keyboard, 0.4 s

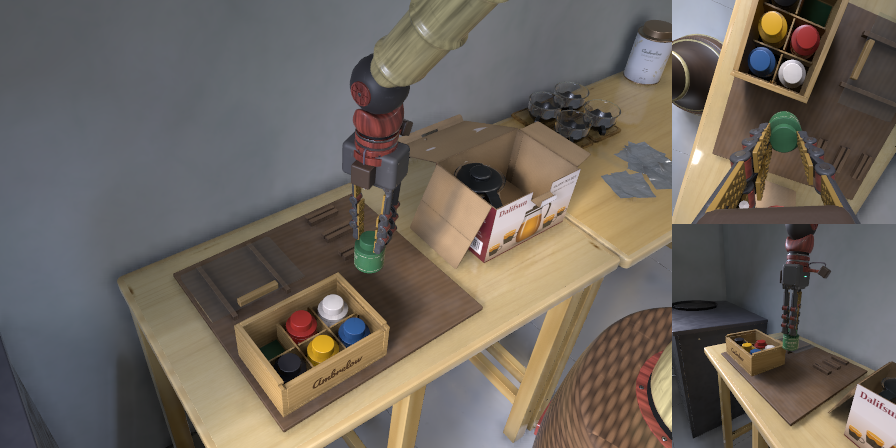R 67 711 764, 1 100 0, -85 0 52, 34. Camera 1640, 1 67 74, 100 -1 0

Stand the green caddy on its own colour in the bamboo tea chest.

> a72 f1 s60 q10 x5
